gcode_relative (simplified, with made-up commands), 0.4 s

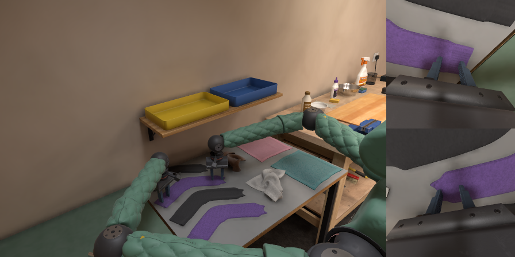R 817 -24 23, 0 0 -100, 57 82 0, 40. L 861 276 23, 0 0 -100, -37 93 0, 40. Camera -49 678 856, 75 -50 -43, -57 -82 -6

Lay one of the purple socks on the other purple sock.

T1 G91 G1 X-0.3 Y0.2 Z-2.4
T2 G91 G1 X-0.6 Y0.2 Z-1.4
